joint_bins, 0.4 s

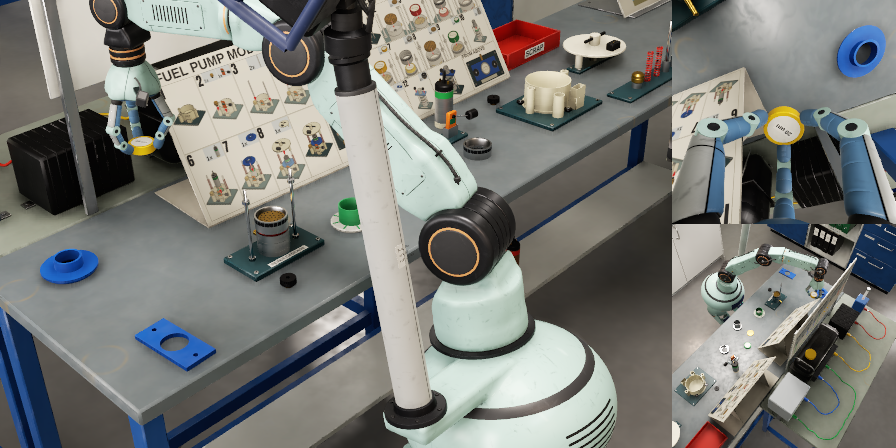R joints -19 29 51 -3 88 -19, 556 184 180, 1 1 -100, 79 61 1, 42, tips 0 -29 146, 25 14 146, -25 14 146. Torso joints 144. Base. Camera -821 972 910, 64 -57 -51, -69 -72 -5

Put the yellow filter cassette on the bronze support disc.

120 67 216 126 100 106 49 128 128 128 128 128 128 128 128 128 128 128 128 128
